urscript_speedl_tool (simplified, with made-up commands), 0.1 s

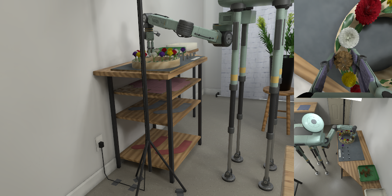R 11 187 1869, 0 100 0, 26 0 -97, 44. Base. Camera 1130, -2 28 96, 100 6 0

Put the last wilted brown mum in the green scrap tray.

speedl(in_tool([0.000, 0.000, 0.000, 0.00, 0.00, 0.00]), a=5)
rq_move(193)
set_base([0.000, 0.000, 0.00])
